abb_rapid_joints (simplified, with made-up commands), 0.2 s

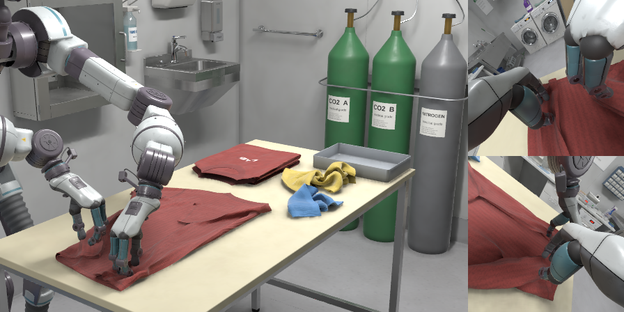R joints 105 55 -105 119 36 -60 78, 671 -182 60, 1 0 -100, 100 9 1, 26, tips 21 35 153, 30 81 155, 6 81 154. L joints 91 8 -77 59 85 -53 -33, 823 -190 23, 0 0 -100, -25 97 0, 34, tips 21 -31 153, 30 -85 154, 6 -85 155. Torso joints 470. Base. Camera 1918 -1256 764, -56 77 -29, 81 59 0
T_ROB_R: MoveAbsJ [105.2,55.2,-105.2,119.0,35.8,-59.8,77.7], v10, fine, tool0;
T_ROB_R: g_MoveTo 25.9;
T_ROB_R: Set_thumb [21.4,34.8,153.0];
T_ROB_R: Set_index [29.7,80.9,154.9];
T_ROB_R: Set_middle [5.7,81.3,154.0];
T_ROB_L: MoveAbsJ [90.9,7.7,-77.5,58.9,85.0,-53.3,-32.9], v10, fine, tool0;
T_ROB_L: g_MoveTo 34.0;
T_ROB_L: Set_thumb [21.2,-30.8,153.4];
T_ROB_L: Set_index [29.9,-85.0,154.2];
T_ROB_L: Set_middle [5.9,-85.4,154.5];
Set_torso [470.2];
Set_base [0.0,0.0,0.0];

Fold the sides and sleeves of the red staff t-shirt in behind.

T_ROB_R: MoveAbsJ [105.2,55.2,-105.2,118.8,35.9,-59.7,77.6], v10, fine, tool0;
T_ROB_R: g_MoveTo 26.5;
T_ROB_R: Set_thumb [21.5,34.4,153.1];
T_ROB_R: Set_middle [6.0,80.9,154.2];
T_ROB_L: MoveAbsJ [90.7,7.5,-77.5,58.5,85.0,-53.2,-33.2], v20, fine, tool0;
T_ROB_L: g_MoveTo 34.5;
T_ROB_L: Set_thumb [21.3,-30.8,153.4];
T_ROB_L: Set_index [29.6,-85.7,154.7];
T_ROB_L: Set_middle [5.7,-86.3,154.2];
